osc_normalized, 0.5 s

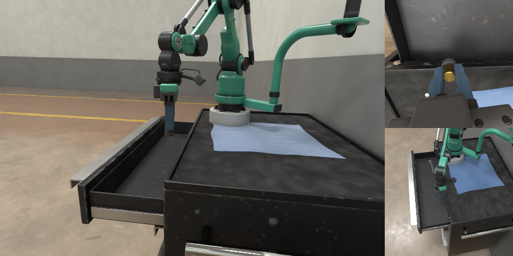R 333 130 176, 0 0 -100, -59 -81 0, 14. Camera 611 577 316, -59 -76 -27, -80 60 3

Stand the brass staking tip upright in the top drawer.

[0.214, -0.352, -0.400, 0.000, -0.011, -0.211, 1.00]
